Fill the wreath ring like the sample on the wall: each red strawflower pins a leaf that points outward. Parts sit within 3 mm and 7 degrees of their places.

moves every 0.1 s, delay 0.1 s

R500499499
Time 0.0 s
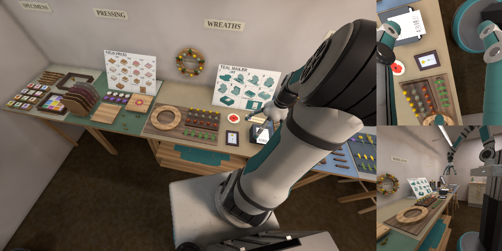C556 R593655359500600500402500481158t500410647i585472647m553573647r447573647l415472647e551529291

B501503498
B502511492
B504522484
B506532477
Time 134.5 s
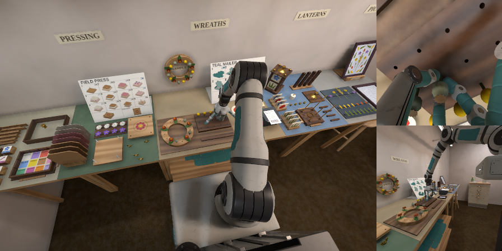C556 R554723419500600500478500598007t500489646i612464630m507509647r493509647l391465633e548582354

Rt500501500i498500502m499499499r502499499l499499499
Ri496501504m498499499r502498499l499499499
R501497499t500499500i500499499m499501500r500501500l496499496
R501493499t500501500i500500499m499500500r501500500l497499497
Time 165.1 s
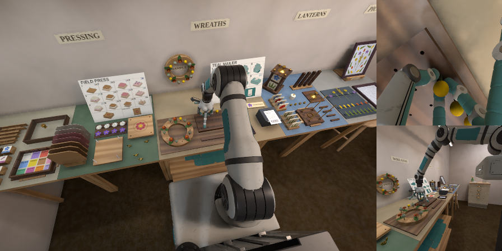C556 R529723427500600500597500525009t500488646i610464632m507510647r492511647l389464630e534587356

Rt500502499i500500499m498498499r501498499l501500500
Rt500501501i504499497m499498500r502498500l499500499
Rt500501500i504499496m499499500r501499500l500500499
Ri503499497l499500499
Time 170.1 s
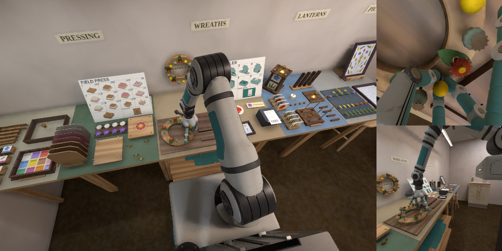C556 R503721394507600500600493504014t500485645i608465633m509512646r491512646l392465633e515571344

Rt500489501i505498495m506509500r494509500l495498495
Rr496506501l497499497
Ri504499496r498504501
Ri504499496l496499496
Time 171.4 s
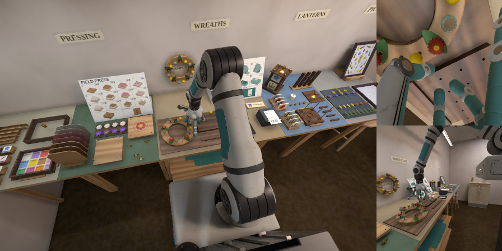C556 R516710407505600502585495552032t500476646i608465634m514519646r486519647l390464632e525566344

R530500525499461501500i504499496
R529499525499461501500
R529499526499461501500
R530500526499463501500
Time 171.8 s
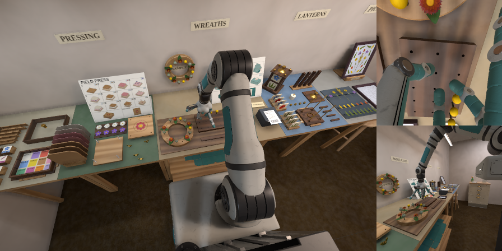C556 R527710417502600502548497588032t500476646i608465634m514519646r486519647l390464631e533572349

R528502524499468501500i504498497
R524503520498475500500
R518503515499483500500
R511503509500490500500i503499497
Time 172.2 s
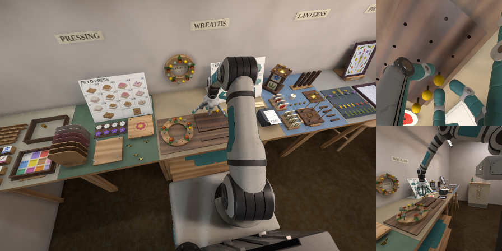C556 R538711427500600500506500600032t500476646i610464632m514519646r486519647l390464631e539579353

R506502504500495500500
R502501501
hold
R500499499
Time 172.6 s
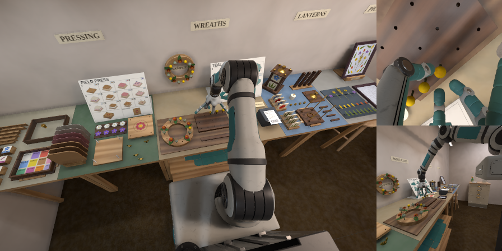C556 R540712429500600500499500600032t500476646i612463629m514519646r486519647l390464631e540581354

hold
R500504499
R501513499
R501519500
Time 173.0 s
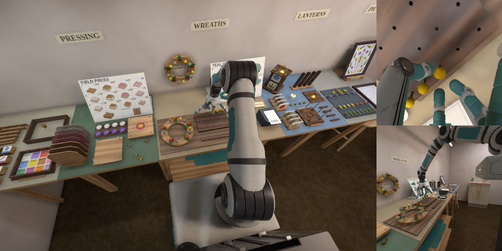C556 R540715429500600500499500600032t500476646i612463629m514519646r486519647l390464631e540583354

R501519500
R501514500
R501509499
R501505499
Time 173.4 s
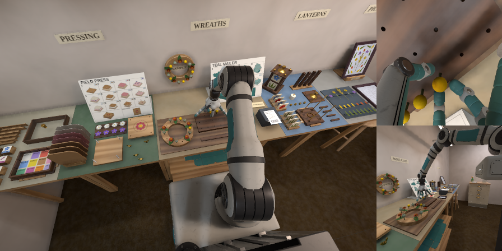C556 R540722429500600500499500600032t500476646i612463629m514519646r486519647l390464631e540588356

R501502499
hold
hold
Rt500503500m498498500r502497500l498499498
Rt500506500m496495500r504495500
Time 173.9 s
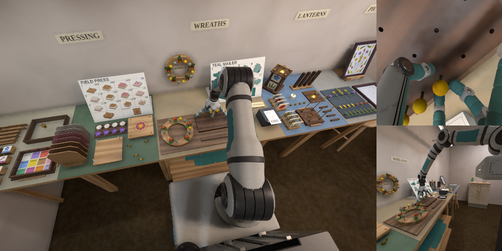C556 R541723430500600500499500600030t500477647i612463629m514519646r487518647l389464631e540589356

Rt500509500m494493500r506492500
Rt500511500m494491500r507491500
Rt500502499m499498499r501498499
Rt500503499i497501503m498498499r502497499l500500499
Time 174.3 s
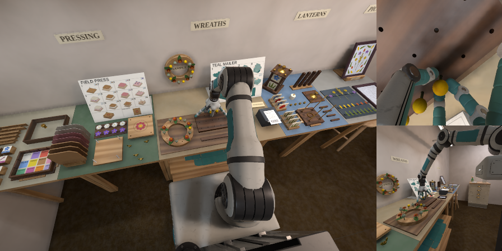C556 R541723430500600500499500600012t500487647i612463629m509512647r492511647l389464631e540589356

Rt500502500i501500500m499498500r502497500l498499498
Rm498497501
Rt500503501m498497501
Rt500502499i499500500m498498499r502497498l499500499
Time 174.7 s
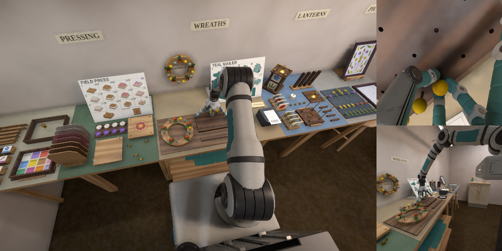C556 R541723430500600500499500600008t500489647i612464630m508510647r493509647l388464630e540589356

R500497499t500501500i501500499m498499499r501499499l499500499
R501494499i502499498m498499499
R501489499l498499497
R501485499
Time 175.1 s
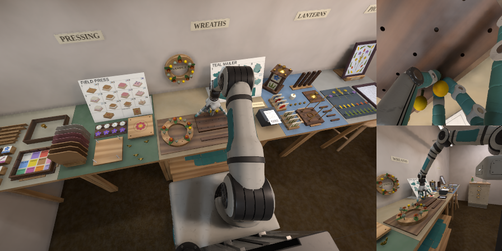C556 R541720430500600500499500600006t500490647i611464630m507509647r493508647l389464631e540587356

R500481499m499499500l497499497
R500478499l498499498
R498476496501496500500
R492474489501488500500l497499497
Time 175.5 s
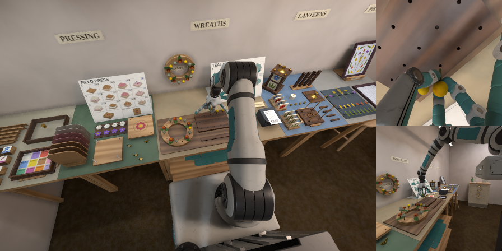C556 R540710428500600501494499600006t500490647i613463629m507509647r493508647l390464632e540580353

R485475482501478500500
R478481475500467500500
R475487471500460500500
R475492471500457500500
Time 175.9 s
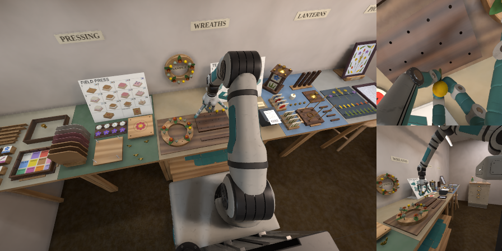C556 R530703418500600502444498583006t500490647i613463629m507509647r493508647l389464631e536568347

R477495473500456501500
R478496474500456501500
R479497475500455501500
R480498476500455501500
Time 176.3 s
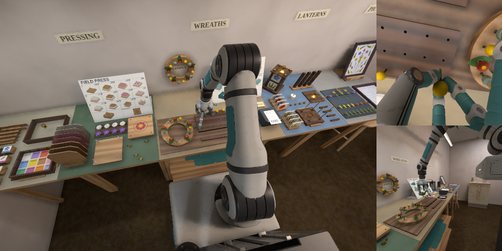C556 R521702408498600501407498537006t500490647i613463629m507509647r493508647l389464631e531561342

R480498476500455501500
R481499477500455501500
R480499477500456501500
R480500476499456501500
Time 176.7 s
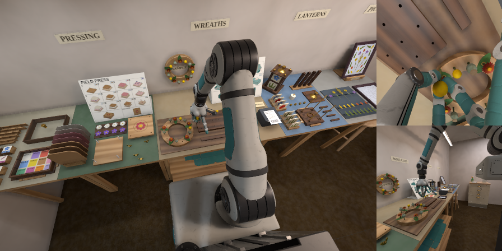C556 R510701396497600499408496461006t500490647i613463629m507509647r493508647l389464631e526557338

R480500476499455501500
R479502475499455501500
R478503474499455501500
R477504473499455501500
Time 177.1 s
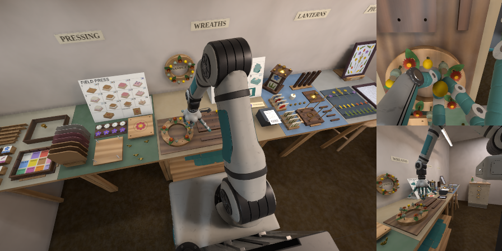C556 R500703385498600495454495411006t500490647i613463629m507509647r493508647l389464631e520555335

R477506473499458501500
R478509473499462501500
R481512477499469500500
R486515483499479500500
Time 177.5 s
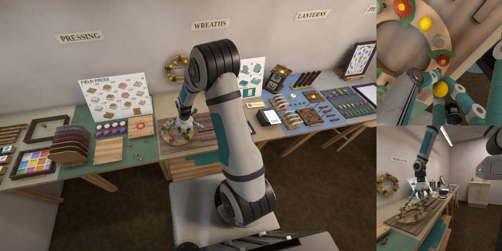C556 R492707376501600494502494400006t500490647i613463629m507509647r493508647l389464631e513556333

R492515489499487501500
R497511495500494501500
R500505498500498500500
R501501499
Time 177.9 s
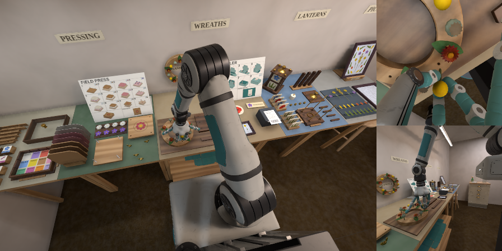C556 R489712373501600493515493401006t500490647i613463629m507509647r493508647l389464631e510559334

hold
hold
R500503499
R499508499
R500509500
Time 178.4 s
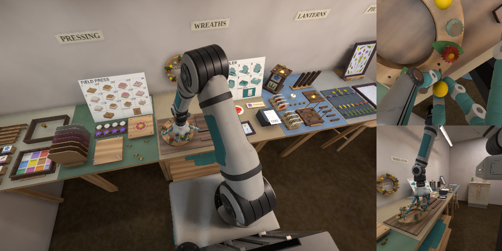C556 R489714373501600493515493401006t500490647i613463629m507509647r493508647l389464631e509561335

R501507500
R501505499
R501504499
R501502499
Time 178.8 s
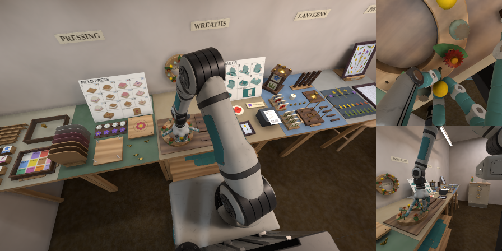C556 R489717373501600493515493401006t500490647i613463629m507509647r493508647l389464631e508563336

hold
hold
R502503499
R502506499
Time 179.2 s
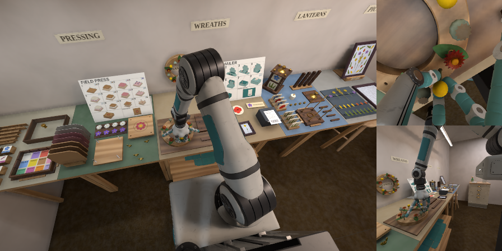C556 R489717373501600493515493401006t500490647i613463629m507509647r493508647l389464631e508564337

R502507500
R501506500
hold
R501500499
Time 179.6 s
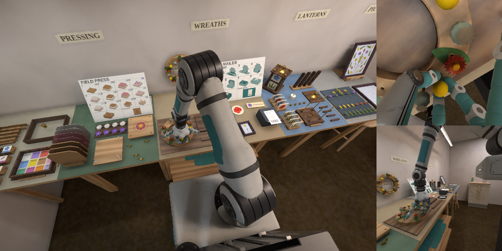C556 R489721373501600493514492401006t500490647i613463629m507509647r493508647l389464631e508566338

hold
hold
Rt500497500m501503499r499503500
Rt500493500m503505499r497506500
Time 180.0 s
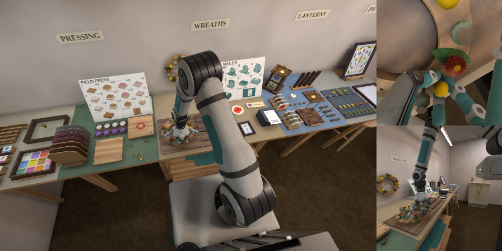C556 R489721373501600493514493401006t500489647i613463629m507509647r493508647l389464631e508566338

Rt500490500m505508500r495509500
Rt500489500m506509500r494510500
Rr495507500
hold
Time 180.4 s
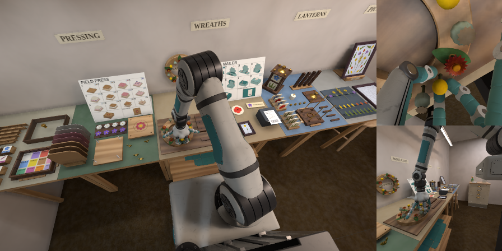C556 R489721373501600493514493401026t500478647i613463629m512516646r488517646l389464631e508566338

hold
hold
R501495499
R501487499
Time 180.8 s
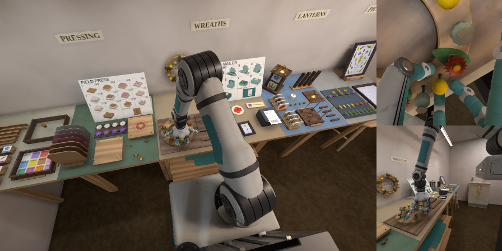C556 R489720373501600493514493401032t500476647i613463629m514519646r486519646l389464631e508565338

R504479502
R509472507501502501500
R519473516500506500500
R532482528500510500500
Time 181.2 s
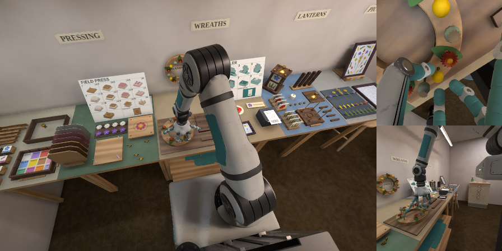C556 R495709379501600493508493401032t500476647i613463629m514519646r486519646l389464631e513558335

R541491537501513500500
R544496540501516500500
R544499539501518500500
R543499539502519499500
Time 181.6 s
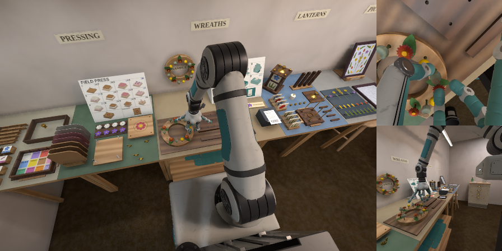C556 R511707394499600494487494401032t500476647i613463629m514519646r486519646l389464631e525561340

R543499539502519499500
R543499539502519499500
R544500539502518499500
R543501539502518499500
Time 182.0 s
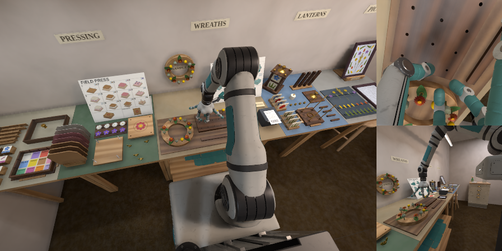C556 R530707412499600497459497409032t500476647i613463629m514519646r486519646l389464631e535568347

R541502537502516499500
R538503534502513499500
R532505528502510499500
R524506521501508499500
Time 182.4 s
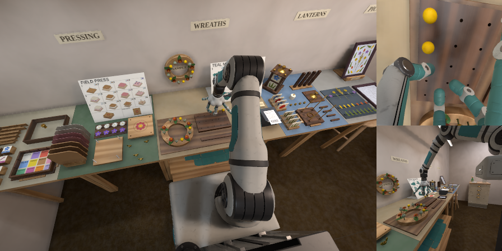C556 R548710428499600499439499421032t500476647i613463629m514519646r486519646l389464631e543578352

R515506514501505499500
R508506507
R504504502
hold
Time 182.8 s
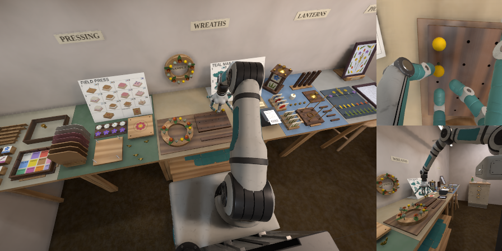C556 R551712432500600500437500423032t500476647i613463629m514519646r486519646l389464631e546583354

R500499500
hold
hold
R499509499
R499519500
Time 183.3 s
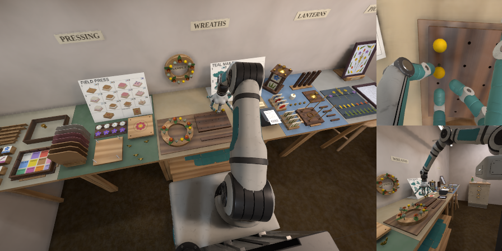C556 R551715432500600500437500422032t500476647i613463629m514519646r486519646l389464631e546585355

R499520500
R499516500
R499511499
R500507498
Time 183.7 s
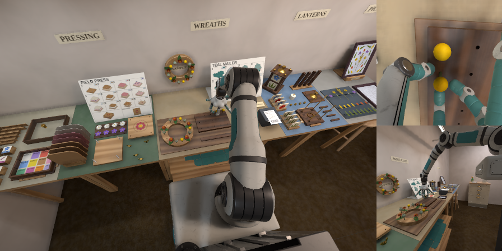C556 R550722432500600500437500422032t500476647i613463629m514519646r486519646l389464631e545591356

R500503499
hold
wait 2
Rt500504500m498498500r502497500l498500498
Rt500507500m496495500r504495500
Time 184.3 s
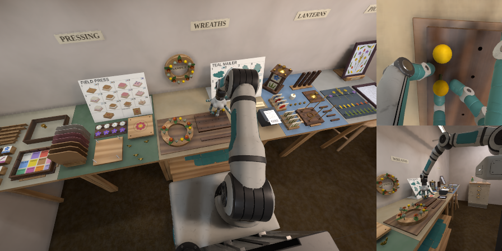C556 R550723432500600500437500422032t500476647i613463629m514519646r486519646l389464631e545591357

Rt500510500m494492500r505492500
Rt500511500m493491500r506491500
Rt500503499i499501501m499498499r501498499l498499498
Rt500503499i498501502m499498499r502497499l499500499
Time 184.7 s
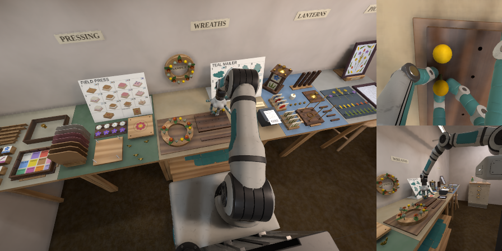C556 R550723432500600500437500422012t500487647i613463629m508512647r491512647l390465632e545591357

Rt500502500i500500499m499498500r502498500l497499497
Rt500502500i501499498m499499500r501499500
Rt500501499i501500499m499499499r501499499l498499498
Rt500501500i503499497m499499500r501498500l497499497
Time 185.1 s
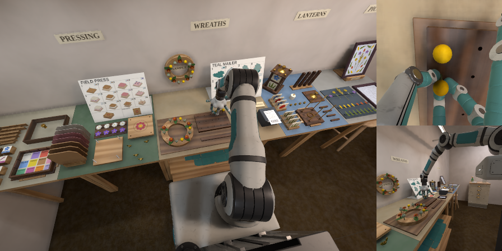C556 R550723432500600500437500422008t500489646i609464633m508510646r493510646l390465632e545591357

Rt500501500m499499500r501499500
Ri502499498l499499499
R500497499i504499496r501499500l497499497
R500493499
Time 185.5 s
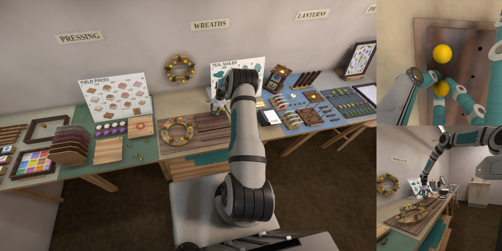C556 R550722432500600500437500422007t500490646i609464633m507510646r493509647l390464632e545591357

R500489499t500501499i502499498m499499499r501499499l499500499
R500485499t500500501i504499496m499499500r501499499l498499498
R500481499t500501500i503499497r502499499
R500478499i502499498m499499499r502499499l499500499
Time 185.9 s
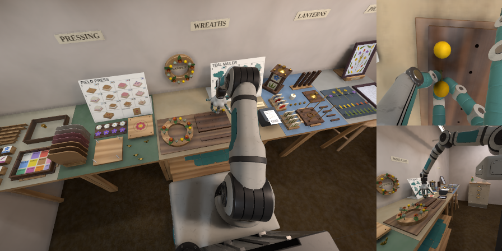C556 R550717432500600500437500422006t500490646i609465633m508509646r493508646l390464632e545586355

R494479495499501500500t500502499i501500499m498499499r502498499
R484482488499502501500l501500501
R471486481499503501500i501500499
R460490475499504500500
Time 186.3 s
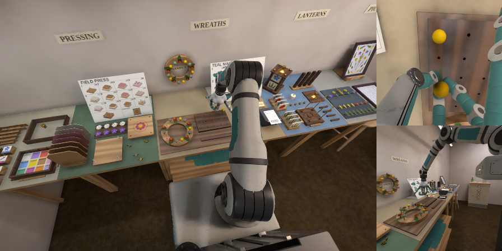C556 R545709429499600499435499424004t500491646i607465634m508509646r494507646l392465633e542578352

R453494470499504500500i502499498
R451496468500505501500i502499498
R450497468499506501500l501501500
R450498468499507501500
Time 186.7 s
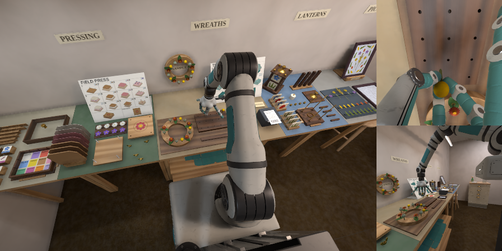C556 R521707415499600498429498430004t500491646i606465635m507509646r494507646l391464633e531569347

R450499467499507502500
R450499467499507502500l502501502
R450499468499507501500l502500502
R450500468499507501500
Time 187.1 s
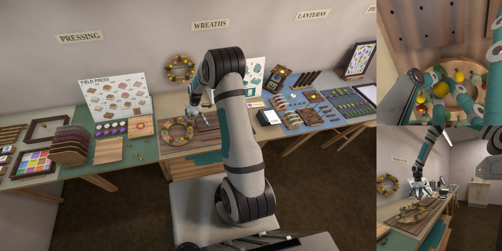C556 R499707400497600498421496438004t500491646i606466635m507509646r494507646l393465634e519564341

R450501468499506501500
R451502468499506501500
R454503469499505502500
R459504473500504502500
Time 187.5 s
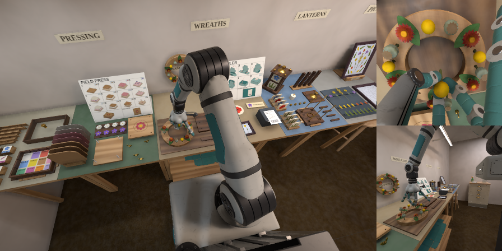C556 R479708388496600497417495445004t500491646i606466635m507509646r494507646l394465635e507563335

R467505478500504502500
R476506483
R485506490499501501500
R493505495
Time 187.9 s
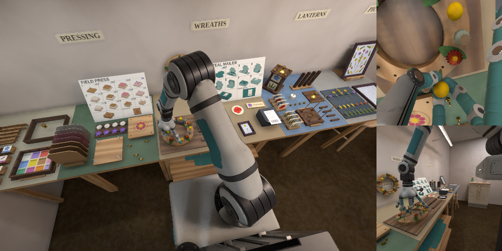C556 R465711379495600497414494449004t500491646i606466635m507509646r494507646l394465635e500564333

R499503498
hold
hold
hold
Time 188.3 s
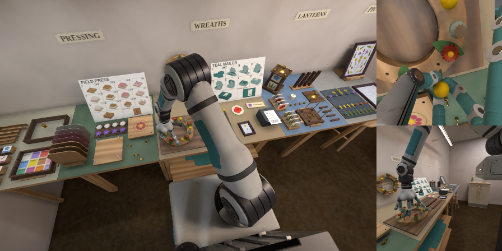C556 R464712379494600497414493449004t500491646i606466635m507509646r494507646l394465635e500565333

R501499499
R501500499
R501503500
R502506502
R502508502
R501507500
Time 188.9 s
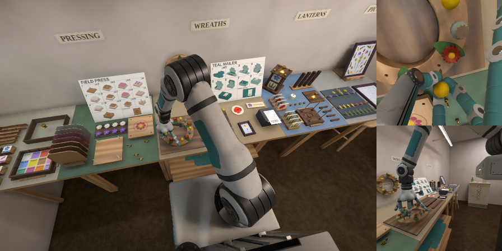C556 R464714379494600496414493449004t500491646i606466635m507509646r494507646l394465635e499567334

R501506499
R501504499
hold
hold
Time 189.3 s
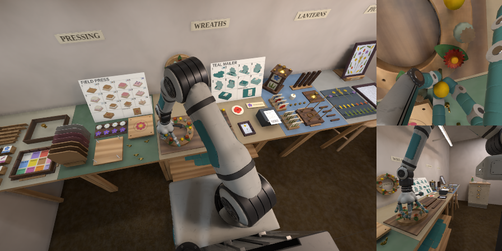C556 R464717379494600496414493449004t500491646i606466635m507509646r494507646l394465635e499569335

R501499500
hold
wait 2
R501503499
R502506498
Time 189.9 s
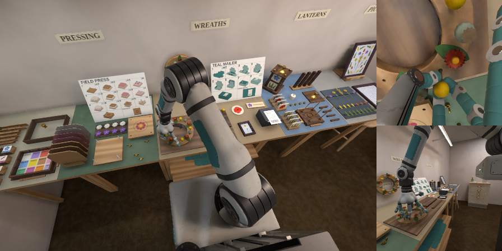C556 R464718379494600497414493449004t500491646i606466635m507509646r494507646l394465635e498569336

R502507498
R501506498
hold
hold
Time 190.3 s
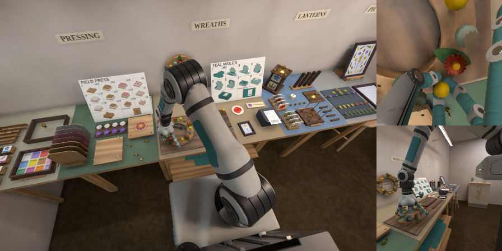C556 R464721379494600497414493449004t500491646i606466635m507509646r494507646l394465635e498571336

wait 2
Ri502500499m499499500r501500500
Rt500501500i501500500m500499500r500499500
Rt500499500m500501500r500501500
Rm500501500r499501500
